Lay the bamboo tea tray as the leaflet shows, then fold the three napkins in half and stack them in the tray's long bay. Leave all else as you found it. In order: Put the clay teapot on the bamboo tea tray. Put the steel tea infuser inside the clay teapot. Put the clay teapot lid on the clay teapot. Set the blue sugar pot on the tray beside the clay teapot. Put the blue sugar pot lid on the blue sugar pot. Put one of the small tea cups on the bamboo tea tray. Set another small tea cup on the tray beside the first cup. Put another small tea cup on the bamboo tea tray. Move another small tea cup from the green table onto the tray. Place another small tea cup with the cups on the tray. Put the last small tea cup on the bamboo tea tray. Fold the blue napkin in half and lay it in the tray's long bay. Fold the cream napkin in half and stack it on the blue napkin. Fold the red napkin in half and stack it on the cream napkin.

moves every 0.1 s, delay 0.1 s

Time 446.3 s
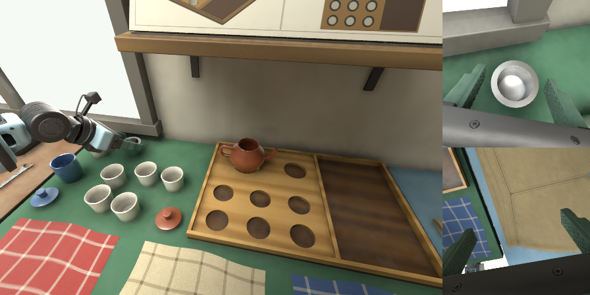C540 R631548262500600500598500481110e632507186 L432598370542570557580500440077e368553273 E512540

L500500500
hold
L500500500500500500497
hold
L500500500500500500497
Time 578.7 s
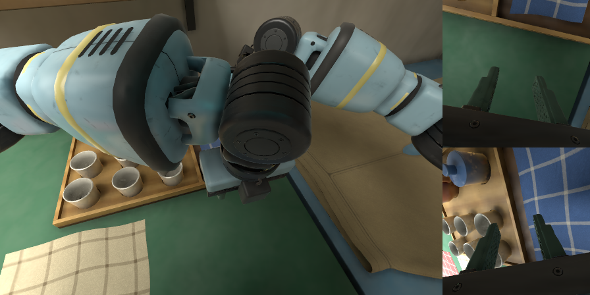C549 R495582342445583505581553525044e589552299 L506582295494598520596500529045e434532291 E495549

B496503500
B492508500
B487514500
B482519500
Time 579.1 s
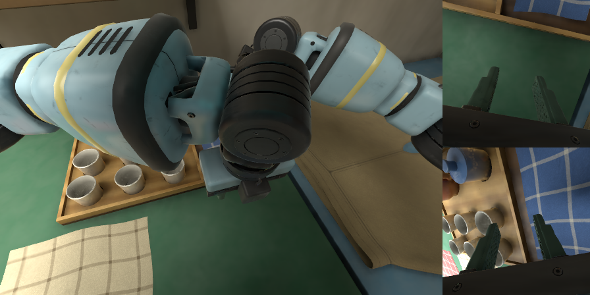C549 R495582342445583505581553525044e588552298 L506582295494598520596500529045e433532291 E495549

B477523500
B474527500
B471531500
B468534500
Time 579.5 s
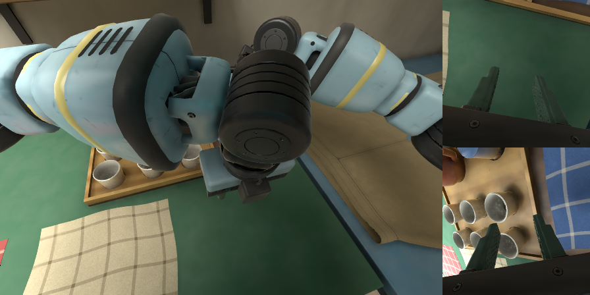C549 R495582342445583505581553525044e588552298 L506582295494598520596500529045e433532291 E495549

B465535500
B464536500
B464537500
B464537500
